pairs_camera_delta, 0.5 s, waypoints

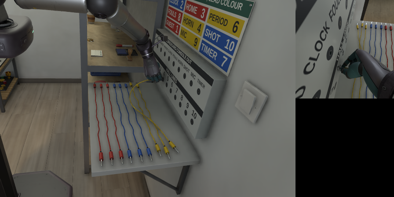R 66 -104 1083, 35 46 81, 10 85 -52, 0, tips 16 40 123, 17 51 124, 7 43 71, -10 40 63, -21 39 57. Base. Camera 607, 13 -85 -51

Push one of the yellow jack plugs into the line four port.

position x=+1 y=+0 z=+1 grip=+11 thumb thumb_x=-1 thumb_y=-11 thumb_z=+1 index index_x=-2 index_y=+16 index_z=+1 middle middle_x=+0 middle_y=+0 middle_z=+3 ring ring_x=+0 ring_y=+0 ring_z=+1 little little_x=+0 little_y=+0 little_z=+1 | base forward=+0 left=+0 turn_left=+0.0
